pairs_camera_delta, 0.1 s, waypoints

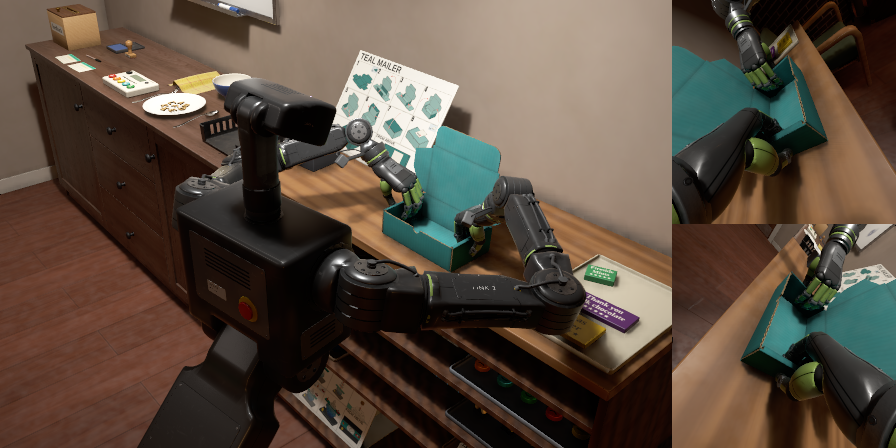R 304 60 1582, 10 82 56, -55 -42 72, 4, tips 15 42 121, 20 60 125, 4 63 125, -13 66 121, -28 67 109. L 157 -26 1722, 15 85 51, -78 -22 59, 6, tips 16 -43 121, 20 -61 124, 4 -65 123, -12 -68 121, -27 -72 109. Base. Camera 878, -1 -87 -50

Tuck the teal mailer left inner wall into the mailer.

R: position x=+0 y=+13 z=+5 rotation rx=-1.0 ry=+0.2 rz=+0.8 grip=-4 thumb thumb_x=+4 thumb_y=+21 thumb_z=-10 index index_x=+0 index_y=-13 index_z=-5 middle middle_x=+0 middle_y=-7 middle_z=-2 ring ring_x=+0 ring_y=-2 ring_z=-1 little little_x=+0 little_y=-2 little_z=+0 | L: position x=+1 y=+0 z=+0 rotation rx=-0.7 ry=+0.0 rz=-0.7 grip=-6 thumb thumb_x=+3 thumb_y=-18 thumb_z=-9 index index_x=+0 index_y=+7 index_z=-3 middle middle_x=+0 middle_y=+3 middle_z=-1 ring ring_x=+0 ring_y=+3 ring_z=-1 little little_x=-1 little_y=+5 little_z=-1 | base forward=+0 left=+0 turn_left=+0.0
